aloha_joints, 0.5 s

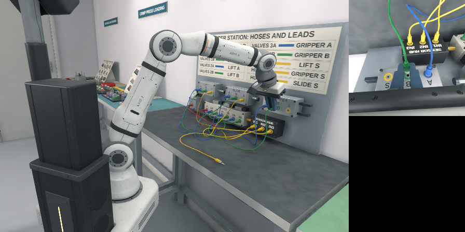R joints 58 20 83 14 50 -29, 439 -519 184, 41 -29 -87, 58 82 0, 11. Torso joints 345. Base. Camera -528 -422 408, 90 32 -30, 34 -94 2
[1.005, 0.341, 1.445, 0.249, 0.881, -0.501, 0.10, 0.345, 0.000, 0.000, 0.000]

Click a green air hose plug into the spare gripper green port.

[0.994, 0.377, 1.389, 0.238, 0.898, -0.480, 0.00, 0.345, 0.000, 0.000, 0.000]
